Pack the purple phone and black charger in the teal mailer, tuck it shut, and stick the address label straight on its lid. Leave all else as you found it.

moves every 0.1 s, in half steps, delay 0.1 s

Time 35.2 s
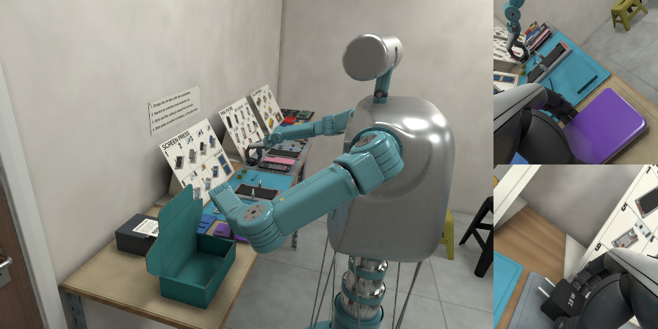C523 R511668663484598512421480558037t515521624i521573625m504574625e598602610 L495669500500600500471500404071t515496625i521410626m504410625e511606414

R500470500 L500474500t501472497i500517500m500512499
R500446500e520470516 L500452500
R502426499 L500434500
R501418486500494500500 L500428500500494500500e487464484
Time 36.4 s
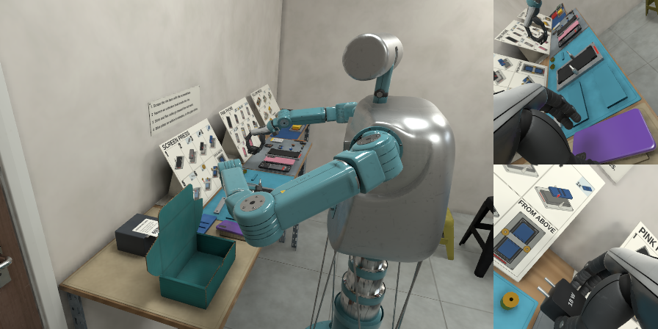C523 R512644645481598509411479540037t515521624i521573625m504573625e613589617 L495648500499600500494500400057t515489624i521416626m504417625e509596407

hold
hold
R500498475500492500500 L500506504500506500500t500501500i500499500m500498500
R504496448500482500500 L502512508497512499500t500507500i500493500m500493500
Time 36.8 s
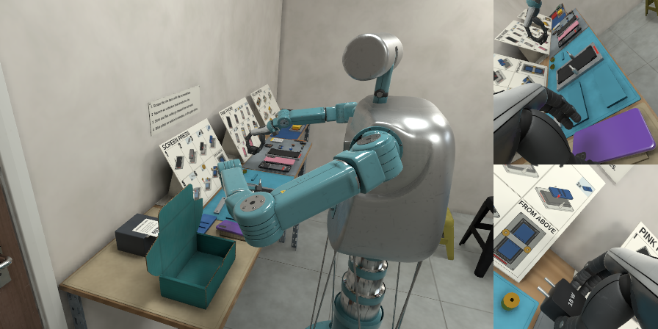C523 R512644645481598509411479540037t515521624i521573625m504573625e613589617 L495648500499600500493500400058t515490624i521416626m504417625e509596407

R505494420500472500500 L504520512496516500500t500512500i500488500m500488500
R504492402500466500500 L505524513496520500500t500514500i500486500m500487500
R505492392500462500500 L506526515496524500500m500491500
R505492391499460498500 L504526516496524500500
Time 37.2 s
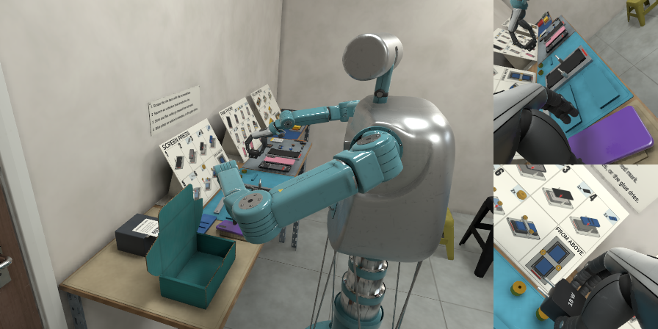C523 R512643630479598505405479523037t515521624i521573625m504573625e616587617 L496652502499600498482498402081t515501625i521404626m504405625e508597411

R505492391497460499500 L505526518496522500500
R505492391498462501500 L504526516496522500500
R505492391500462500500 L505524513496520500500
R504492389499460498500 L504524512496516500500
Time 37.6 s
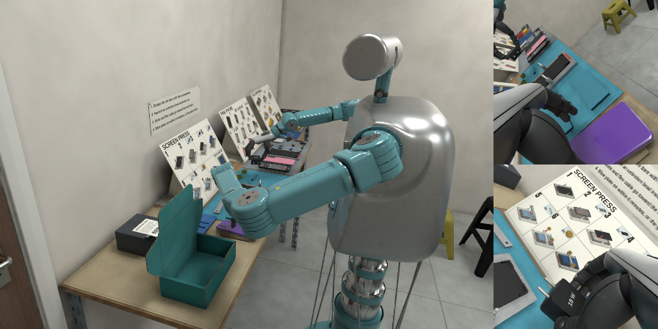C523 R514641603479598499403479493037t515521624i521573625m504573625e618586617 L497658506499600494464494407090t515506625i521400626m504401625e507600419

R504492389497460499500 L502524508497510499500
R505492391497462499500 L502524504
R505492391500462500500e469514497 L500524500500502500500
R503492392500462500500 L500522500
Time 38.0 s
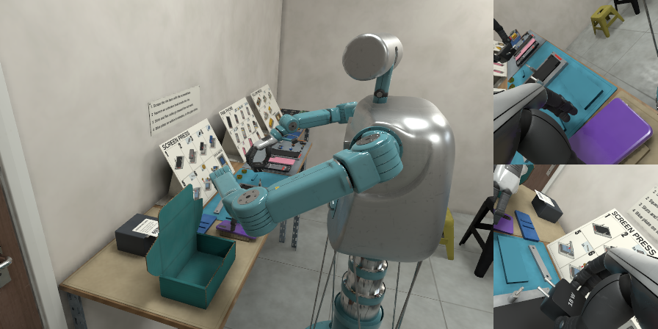C523 R515639580481598493409479465037t515521624i521573625m504573625e614589617 L498663507499600492458493410090t515506625i521400626m504401625e508602424

R503492392500462500500 L500520500
R505492395499462498500 L500520500
R504492411497468499500 L500518500
R502494436498478501500 L500514500
